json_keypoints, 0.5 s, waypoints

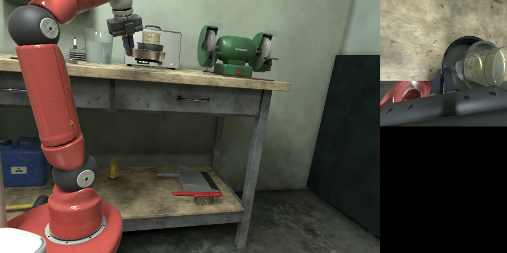R 387 7 964, 44 0 -90, 66 -68 33, 5. Camera -518 -433 948, 95 20 -25, 22 -97 9
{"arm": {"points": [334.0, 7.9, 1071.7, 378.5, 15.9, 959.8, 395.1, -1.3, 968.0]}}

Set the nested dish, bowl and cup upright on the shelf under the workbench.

{"arm": {"points": [242.0, -51.2, 1053.6, 289.2, -59.4, 943.1, 297.9, -76.4, 949.9]}}
